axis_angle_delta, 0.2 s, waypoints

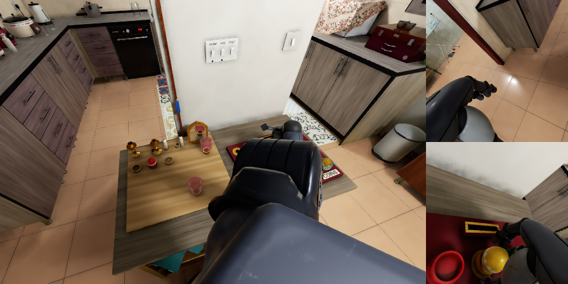R 95 -754 69, 0 0 -100, 26 -96 0, 54, tips 15 12 124, 24 81 126, 7 81 126, -10 41 61, -22 40 55. L 400 340 297, 0 0 -100, -98 -20 0, 96, tips 15 12 123, 21 -106 124, 4 -106 125, -13 -107 122, -28 -104 102. Base. Head -61 47. Camera 88 -70 726, 33 -60 -73, -88 -48 0

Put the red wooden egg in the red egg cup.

right position: 0.2 0.2 0.6; rotation: -0.03 -0.01 1.00 0.3; gripper: 5.4; thumb: 0.0 -0.1 0.0; index: 0.0 0.0 0.0; middle: 0.0 0.0 0.0; ring: 0.0 0.0 0.2; little: 0.0 0.0 0.2
left position: 0.0 0.0 0.0
base: 0.0 0.0 0.0
